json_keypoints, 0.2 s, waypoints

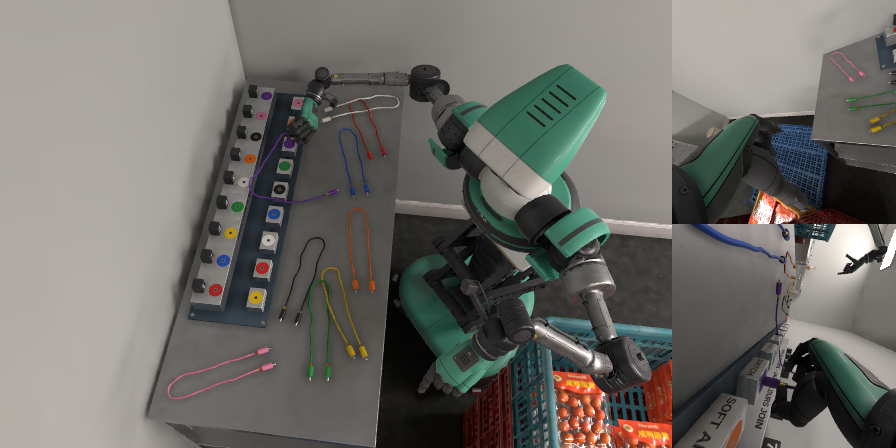R 414 -604 69, 88 -7 -48, 13 99 10, 12, tips 17 28 106, 17 66 107, 6 44 73, -10 41 65, -22 40 58. L 519 309 316, 0 0 -100, -100 0 0, 72, tips 15 12 123, 16 -105 124, 6 -43 74, -10 -40 66, -22 -39 60. Base. Camera 846 467 1412, -25 -45 -86, -86 51 -2
{"right": {"points": [309.1, -595.6, 126.0, 412.1, -619.6, 67.2, 416.4, -588.3, 70.4], "thumb": [17.1, 28.0, 106.4], "index": [17.4, 65.9, 107.5], "middle": [6.2, 43.6, 73.4], "ring": [-10.3, 40.9, 64.6], "little": [-22.0, 39.8, 57.8]}, "left": {"points": [519.5, 309.5, 436.2, 473.4, 309.5, 316.3, 565.2, 309.5, 316.2], "thumb": [15.2, 12.3, 123.0], "index": [15.6, -105.5, 123.8], "middle": [6.1, -43.4, 74.1], "ring": [-10.2, -40.2, 66.4], "little": [-21.6, -39.0, 59.9]}, "base": [0.0, 0.0, 0.000]}

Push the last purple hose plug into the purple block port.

{"right": {"points": [304.7, -571.2, 177.6, 390.1, -584.8, 92.8, 393.3, -552.7, 97.1], "thumb": [17.2, 28.1, 106.3], "index": [17.2, 66.2, 107.4], "middle": [6.2, 43.9, 73.4], "ring": [-10.4, 39.9, 65.8], "little": [-21.4, 38.7, 59.9]}, "left": {"points": [519.1, 309.9, 436.3, 473.5, 309.8, 316.3, 564.5, 309.8, 316.3], "thumb": [15.1, 12.0, 123.1], "index": [15.8, -105.7, 124.2], "middle": [6.1, -43.4, 74.0], "ring": [-10.4, -40.3, 67.0], "little": [-21.3, -39.1, 59.8]}, "base": [0.0, 0.1, 0.000]}
